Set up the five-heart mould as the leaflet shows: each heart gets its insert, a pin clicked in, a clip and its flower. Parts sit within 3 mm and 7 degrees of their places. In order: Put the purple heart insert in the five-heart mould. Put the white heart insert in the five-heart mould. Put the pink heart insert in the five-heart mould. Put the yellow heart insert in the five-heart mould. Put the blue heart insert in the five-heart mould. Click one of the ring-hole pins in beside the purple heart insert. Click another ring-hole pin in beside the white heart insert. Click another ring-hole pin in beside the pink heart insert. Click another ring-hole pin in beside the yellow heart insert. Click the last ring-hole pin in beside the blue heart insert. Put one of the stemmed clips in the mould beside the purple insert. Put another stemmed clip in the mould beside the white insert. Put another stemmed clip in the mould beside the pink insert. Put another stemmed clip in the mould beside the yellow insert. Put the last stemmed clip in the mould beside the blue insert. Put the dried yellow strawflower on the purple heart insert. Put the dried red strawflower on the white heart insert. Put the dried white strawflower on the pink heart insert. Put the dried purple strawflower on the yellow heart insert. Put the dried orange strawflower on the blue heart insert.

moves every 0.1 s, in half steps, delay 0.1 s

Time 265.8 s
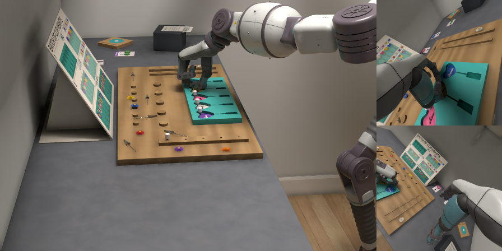C524 R501609789499600499412499453119t521486652i530630654m506630655e599478835 L506672704486599492583507444000t523454632i532430635m509445579e606602604

Li500499500m500500501
hold
Lt501500499i501499499
Lt501502500i500497500
Lt501507501i499492500m500501504
Lt501510502i497490500m500501508
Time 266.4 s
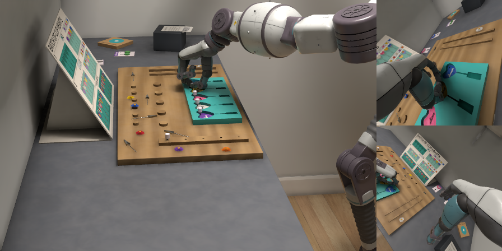C524 R501609789499600499412499453119t521486652i530630654m506630655e599478835 L506672704486599492583507444001t523457632i532427635m509445580e606602604

Lt501506500i496494500m500501509
Li496498500m500500507
Lm500500505
Lt500499500i498500500
Lm500500502
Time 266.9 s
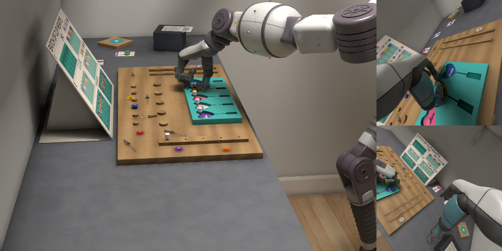C524 R501609789499600499412499453119t521486652i530630654m506630655e599478835 L506672704486599492583507444012t524465633i527419635m509446591e606602604

hold
hold
L500492500
L499484499t500498499i500503499m500500499
L496474484t501500500i500501500m499500500
L494470467t500497499i500503499m500500499e508470479
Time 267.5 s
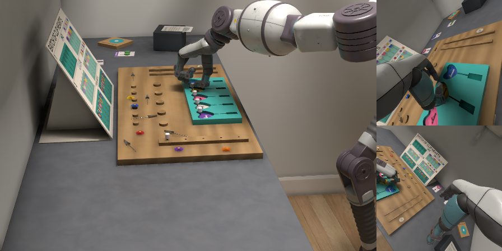C524 R501609790499600499412499453119t521486652i530630654m506630655e599478835 L506669703486599492583507444010t524463633i526421634m509446592e606600603

L489468439t500500501i500500501m500500501e518464467
L485472415t500499500i500501500e528466457
L480482392t500501501i500499501e537472452
L479494382e541478453
L479500379e542482457
